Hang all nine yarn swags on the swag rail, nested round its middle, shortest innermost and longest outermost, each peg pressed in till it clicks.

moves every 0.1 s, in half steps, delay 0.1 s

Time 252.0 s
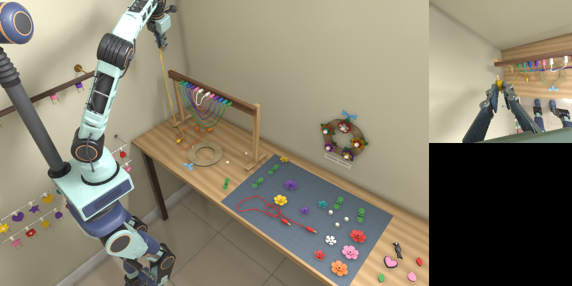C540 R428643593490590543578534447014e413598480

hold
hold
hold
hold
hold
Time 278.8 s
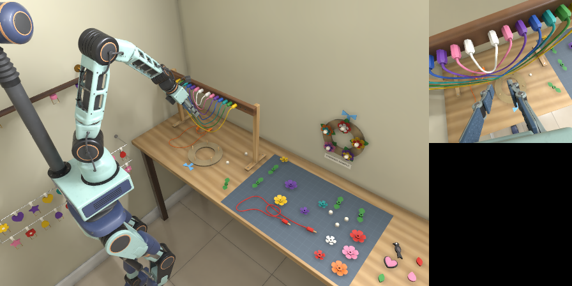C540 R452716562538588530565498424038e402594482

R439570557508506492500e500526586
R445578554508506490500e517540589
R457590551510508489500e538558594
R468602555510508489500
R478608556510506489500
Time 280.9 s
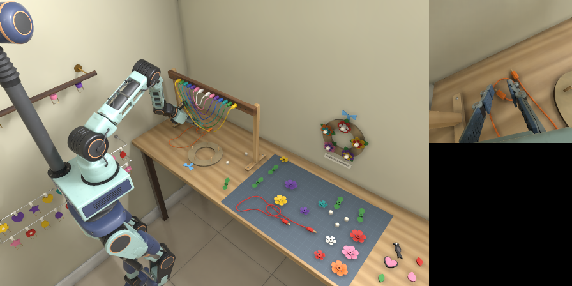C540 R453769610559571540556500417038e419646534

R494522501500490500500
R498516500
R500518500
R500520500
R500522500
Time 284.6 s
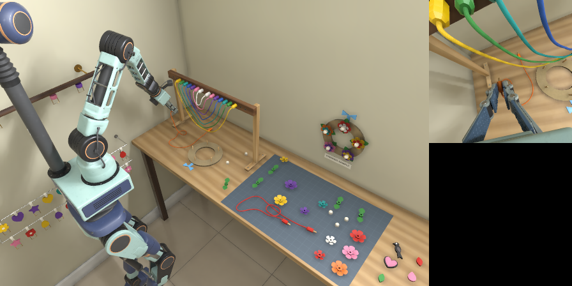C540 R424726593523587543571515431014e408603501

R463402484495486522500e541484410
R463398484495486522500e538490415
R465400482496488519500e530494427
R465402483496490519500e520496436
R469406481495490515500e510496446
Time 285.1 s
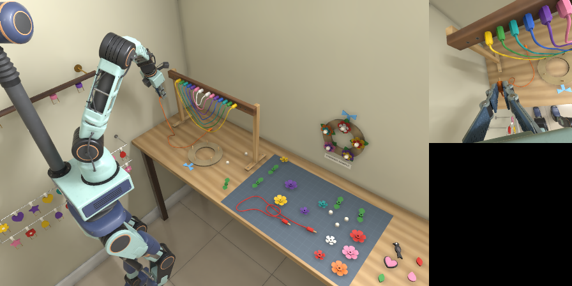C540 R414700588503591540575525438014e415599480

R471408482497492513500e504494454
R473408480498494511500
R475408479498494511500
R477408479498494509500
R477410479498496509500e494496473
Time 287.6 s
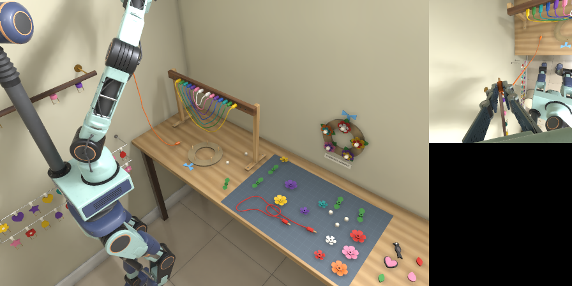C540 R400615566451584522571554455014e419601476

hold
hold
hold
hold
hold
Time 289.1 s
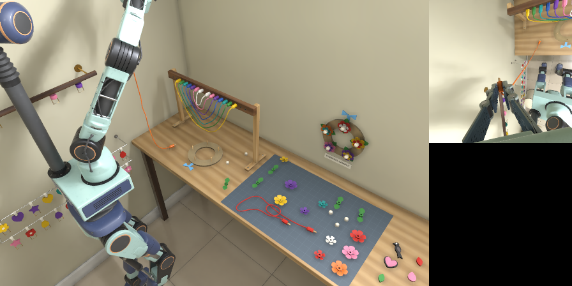C540 R400615566451584523571553454014e419601476

hold
hold
hold
hold
hold
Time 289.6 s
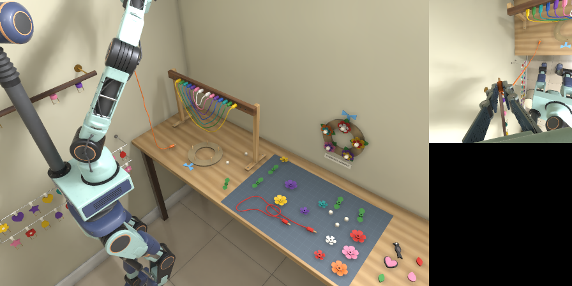C540 R400615566451584523571553454014e419601476

hold
hold
hold
hold
hold
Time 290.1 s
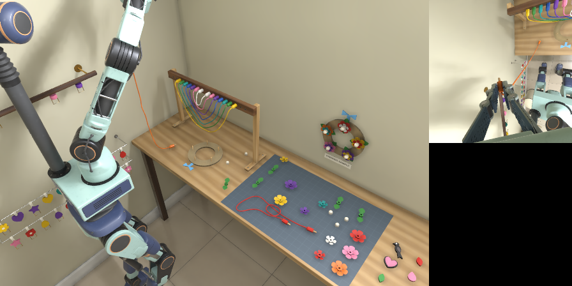C540 R400615566451584523571553454014e419601476

hold
hold
hold
hold
hold
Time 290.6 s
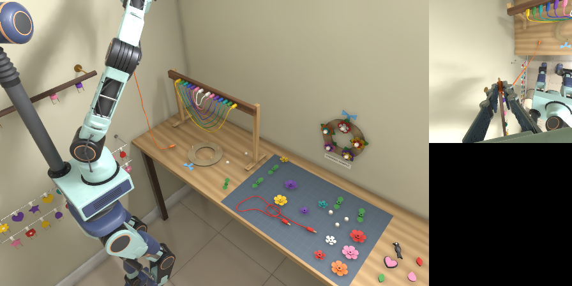C540 R400615566451584523571553454014e419601476

R486518511497496495500e501502512
R472540523495492487500e493500524
R459560536493488479500e482496535
R452570542492484473500e476496547
R455574545491482469500e472498558
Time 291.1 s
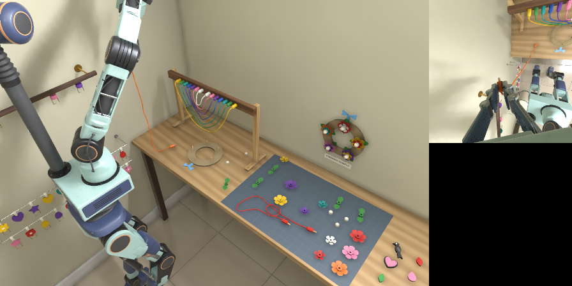C540 R392627572462591514582540459014e416601484

R466578549490482467500e472504566
R483582551487480464500e471512577
R498582552489480462500e472520581
R513582555493484461500e474520566
R527582553502492463500e481512541
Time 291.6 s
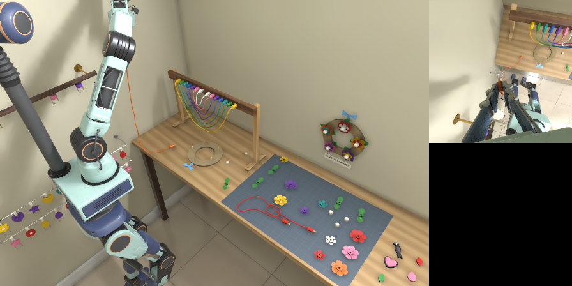C540 R389649586494600499596506473014e409605504

R538578549519508469500e496492491
R546578547535522473500e505476450
R554580539546530477500e500464430
R561588533550534476500e487460425
R566590518552534476500e468458434
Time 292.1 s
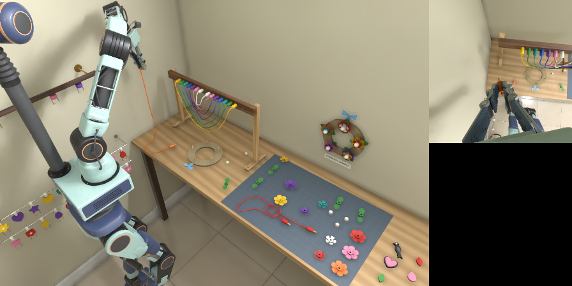C540 R401671598522594526588492454014e407599495

R572592508552534476500e451462450
R572586502548530478500e454476480
R569574504539526483500
R559552515526516490500
R549536526515510494500
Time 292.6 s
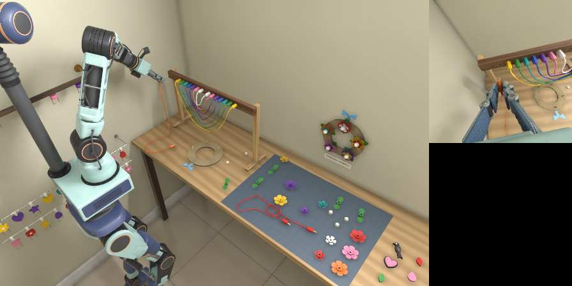C540 R418692602547573550574499433014e399595492

R539520526
R528510522
R515504513
hold
hold
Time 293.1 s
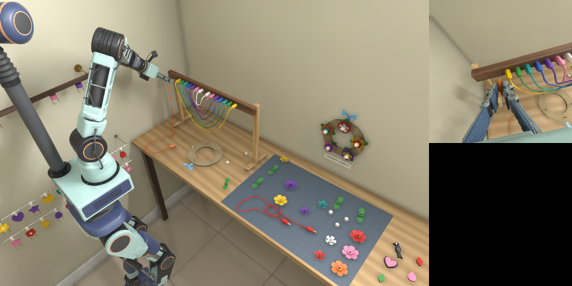C540 R424695607549571551572500431014e403599497

hold
hold
hold
hold
hold
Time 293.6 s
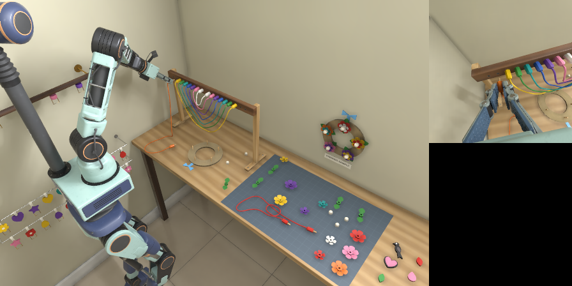C540 R424695606549571551572500431014e403599497

hold
R505498505
R511498512
R513500513
R513500511
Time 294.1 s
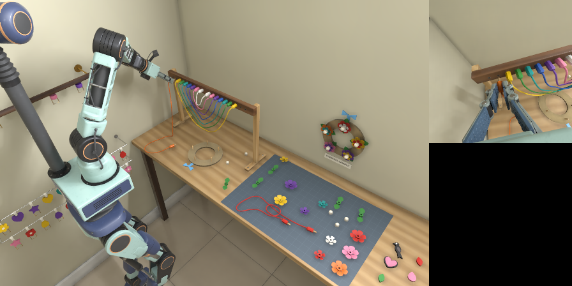C540 R426695608549571551572500431014e405600498

R510498508
R508498508
R506500507
hold
hold
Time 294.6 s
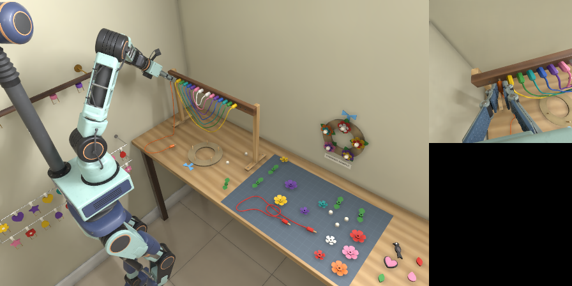C540 R428695610549571551572500431014e406601499

hold
hold
R508500508
R516498517
R521498520
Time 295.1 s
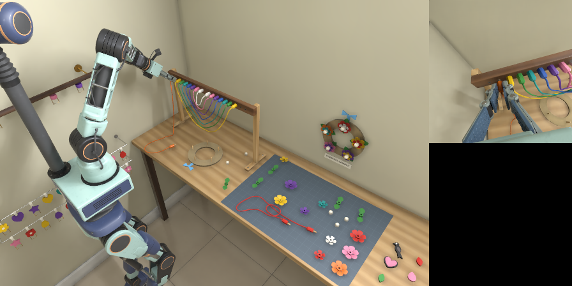C540 R429695611548572550572500431014e406601500

R521498520
R521498520
hold
hold
hold
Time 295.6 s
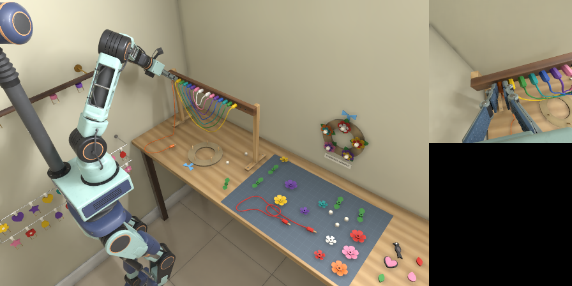C540 R430695612548572550572500431014e407602501

hold
R505498505
R500498498503500497510
R497498497503500497503
R495496497
R495484495e500496490
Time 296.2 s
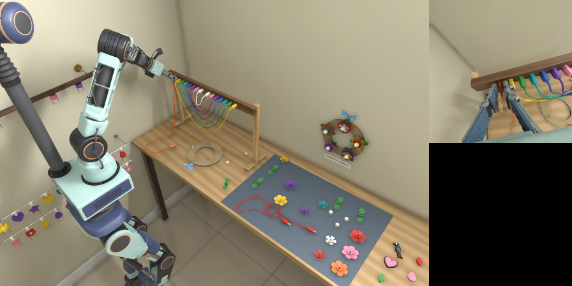C540 R430695612549571551572500431017e406601500

R489470490500500500504
R472464468
R451474450499502502500
R451518440494506508500
R462568441489510515500
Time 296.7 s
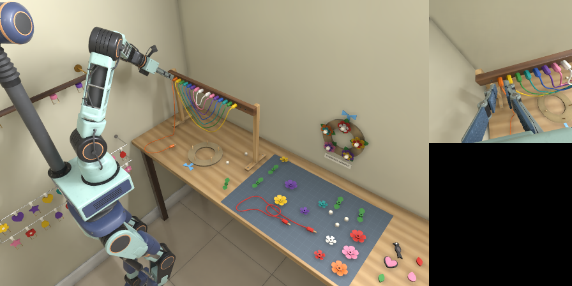C540 R422688604548571551572501430021e399595492

R480604451486512518500e526520525
R491614463486514518500e546534541
R496622466484514520500
R498622466484514520500
R498622464486514520500
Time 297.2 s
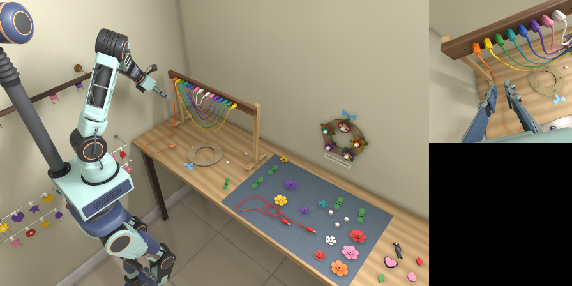C540 R418717592541584535562502422021e409604502

R496618464486514520500e549558544
R496618466486514520500e553564541
R500618465486512520500e550568540
R499606467490510517500e541562534
R501596467491510514500e535560529
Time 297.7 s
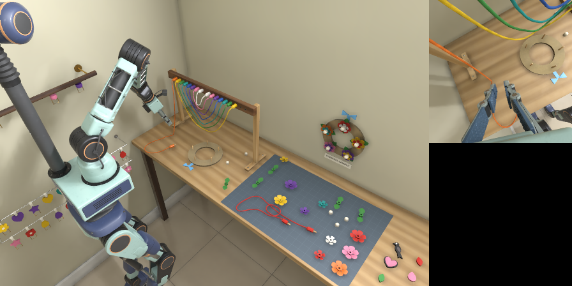C540 R418749582529594519552501415021e422621514

R504580472492508510500e530552522
R505564476496504507500
R505548478
R508532482
R504516491500500500500
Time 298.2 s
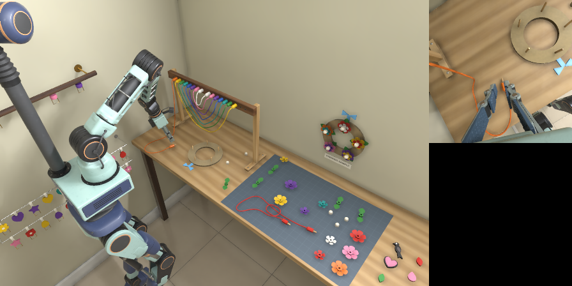C540 R419767575523597513548501412021e427631517

hold
R500500500
hold
hold
R488508494500506500500
R477516491500510500500
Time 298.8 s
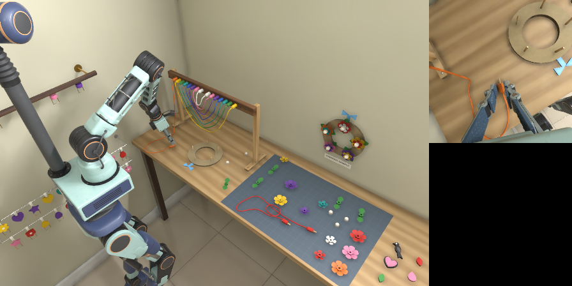C540 R418769574523597512546500411021e427631518

R480520492
R493518497
R500520498
R500520500
R500520502
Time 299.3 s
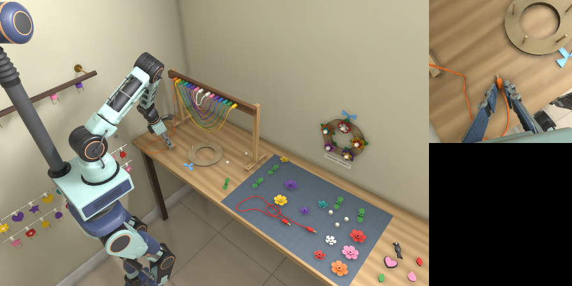C540 R416775573523597512544500410021e426635522

R500518500
R500512500
R500506500500500500479
hold
hold
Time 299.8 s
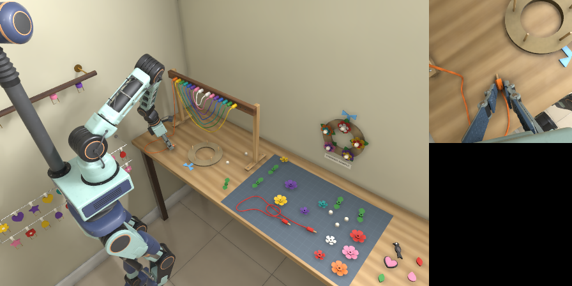C540 R416776573524596511544500410015e426636523

hold
hold
hold
hold
hold
R499488502
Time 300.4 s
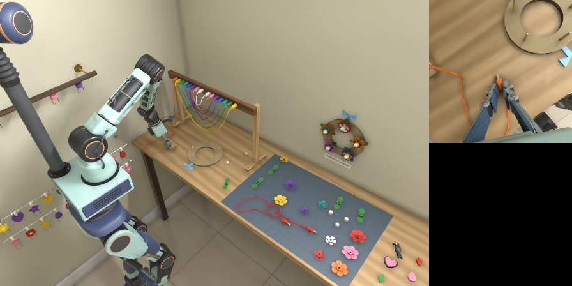C540 R416777573524596511544500410014e426636523

R500470502
R504450501e500466473
R506438499e501460467
R515418501498496500500e497444453
R525402502498494500500e497436441
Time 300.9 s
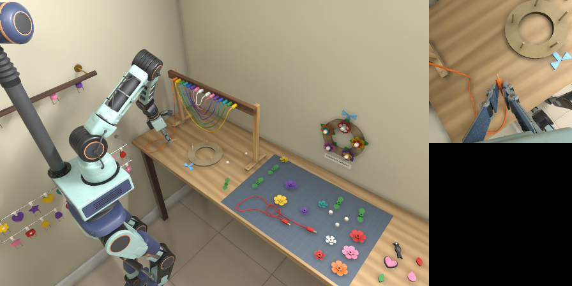C540 R417762573523597512545500411014e425626515

R535392502500494500500e496438431
R541388501500492500500e497440425
R544390496500492500500e497448425
R549392491498492500500e494454423
R554394483498492500500e492460422
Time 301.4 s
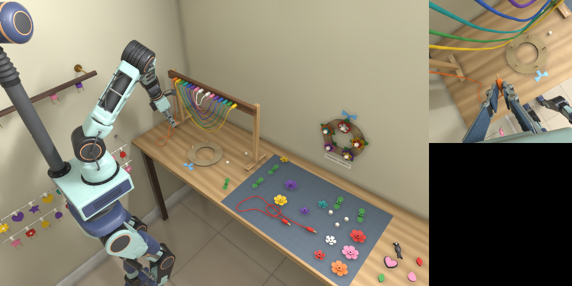C540 R429732573522597514551500414014e424610495

R557398479500492500500e491464424
R562402473500490500500e491468426
R564404467500490500500e491474428
R567406462500492500500e489480429
R570412457498492499500e491486436
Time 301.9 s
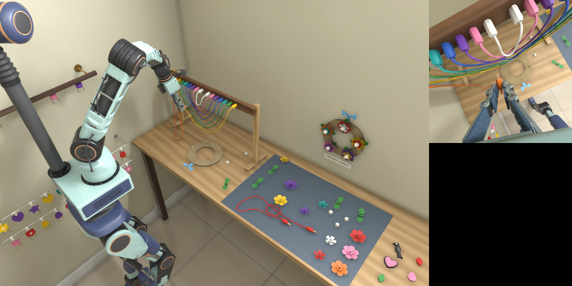C540 R445706565521597516558501419014e422602474

R575418454498492499500e496492437
R580428448500492500500
R584442439500492500500
R590456430500490500500e511510442
R591476425500490500500e519520442
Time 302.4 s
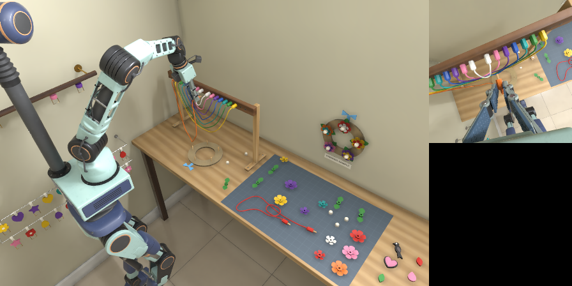C540 R466688550519597517565501424014e422602458

R590496421500492500500e524526445
R589512422500492498500e526528451
R589520424498492499500e529532456
R587524432498494499500e531536464
R580524446500494498500e533538476
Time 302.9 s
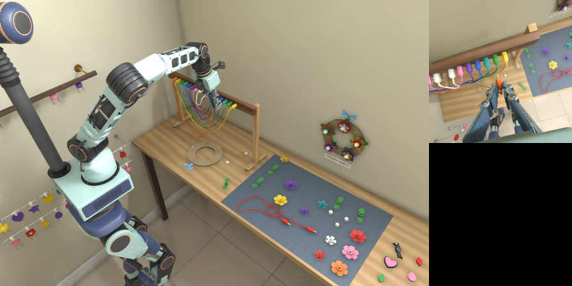C540 R490690530517597519571501429014e430611445

R570522473500496498500
R558518501
R541514519
R528508524
R514502515
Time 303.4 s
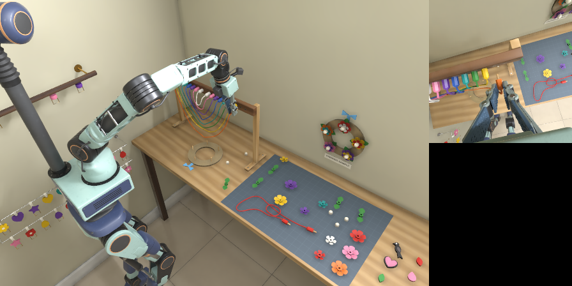C540 R504695530517597518572500431014e438618448

hold
hold
hold
hold
hold
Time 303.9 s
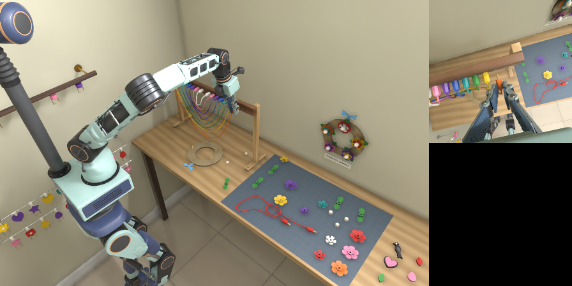C540 R505695530518597519572500431014e438618448

hold
hold
hold
hold
R503500505
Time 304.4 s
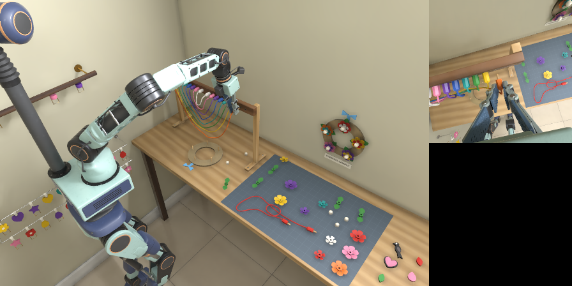C540 R505695530518597519572500431014e438618448

R509498510
R511498514
R511498512
R509500510
R509500510
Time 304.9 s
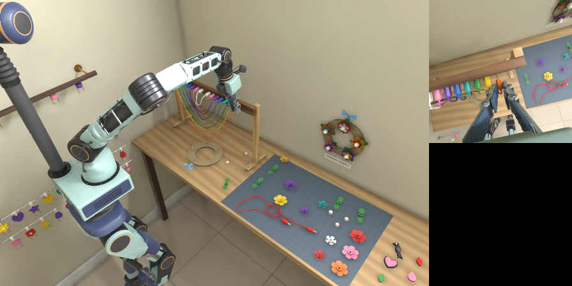C540 R507694533517597518572500431014e440620452

R511500512
hold
hold
hold
hold
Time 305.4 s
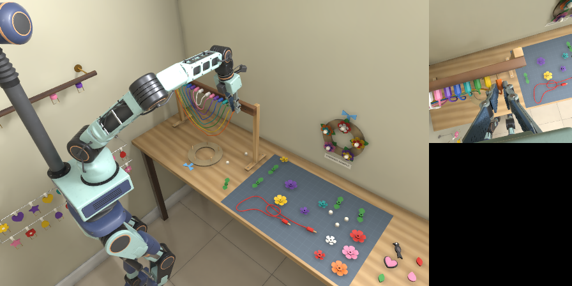C540 R507694533517597517572500431014e441620452

R503502503
R498502499
R495504497
R498504499
R502502501
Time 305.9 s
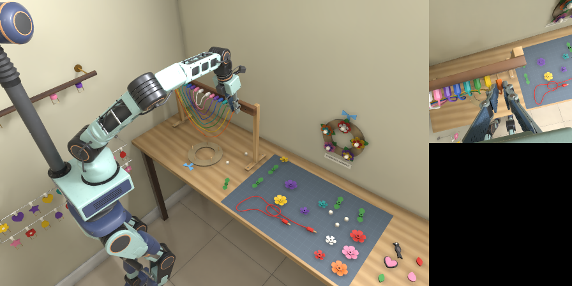C540 R506695532518597519572500431014e439619451

R505502505e509510502
R506502507
R508500508
hold
hold
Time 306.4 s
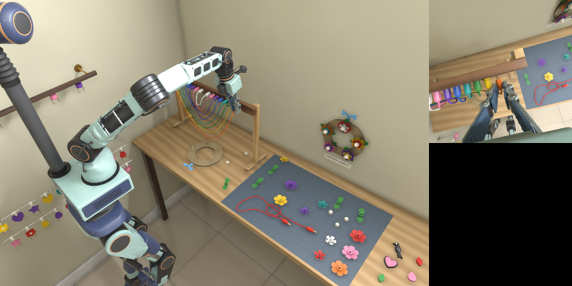C540 R507695534517597518572500431014e441621452

hold
hold
hold
R511500512
R519500520
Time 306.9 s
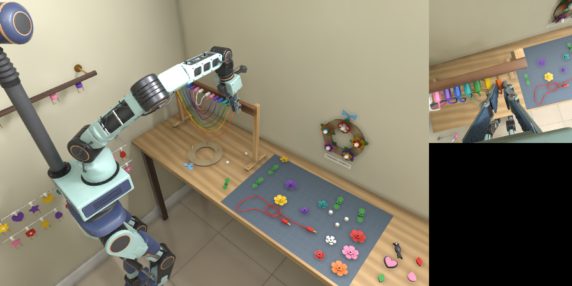C540 R508695534517597518572500431014e441621453

R521500522
R524500523
R519500520
hold
hold
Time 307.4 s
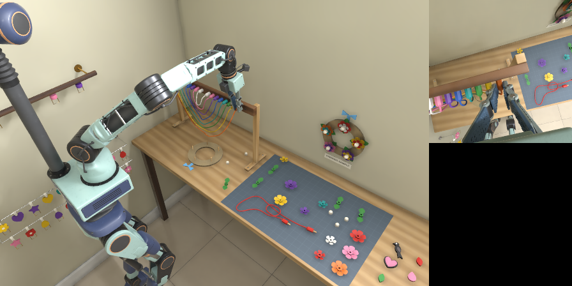C540 R509695536516597517572500431014e443623456

hold
hold
hold
hold
hold
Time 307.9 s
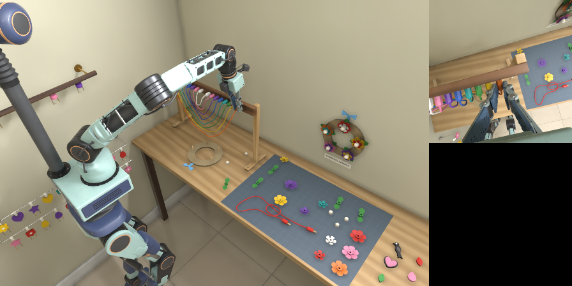C540 R509695536516597517572500431014e443623456

hold
hold
hold
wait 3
R514500515
R506500507
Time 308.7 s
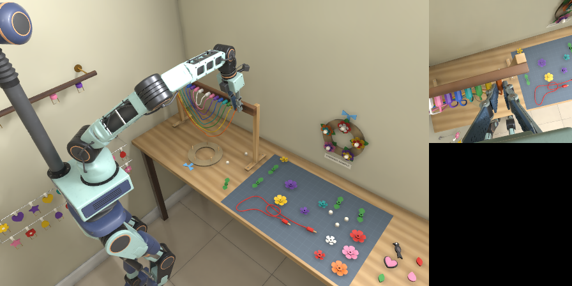C540 R509695536516597517572500431014e443623456

R498500499505500495510
R497498497503500497503
R497496497
R495484495
R488470491502500500504
